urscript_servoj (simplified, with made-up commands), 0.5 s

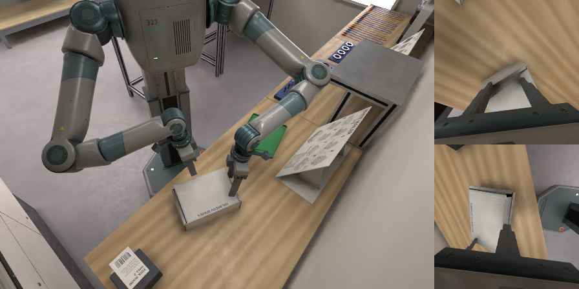R joints 54 30 -77 126 -130 94 -3, 475 -58 145, 19 14 -97, -98 2 -19, 0. L joints 70 30 -96 104 -113 68 -34, 560 71 97, 8 -18 -98, 93 -35 14, 79. Torso joints 897. Base. Camera 943 -199 954, -54 28 -79, 40 91 4
right: servoj([0.9360, 0.5234, -1.3360, 2.1946, -2.2756, 1.6418, -0.0483])
right: rq_move(255)
left: servoj([1.2213, 0.5309, -1.6740, 1.8170, -1.9788, 1.1869, -0.5959])
left: rq_move(98)
set_torso([0.897])
set_base([0.000, 0.000, 0.0000])

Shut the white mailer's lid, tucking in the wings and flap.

right: servoj([0.9217, 0.5131, -1.3379, 2.0346, -2.2405, 1.5502, -0.1658])
left: servoj([1.2511, 0.5510, -1.6584, 1.8510, -1.9307, 1.2188, -0.5945])
left: rq_move(97)
set_base([0.000, 0.000, -0.0002])
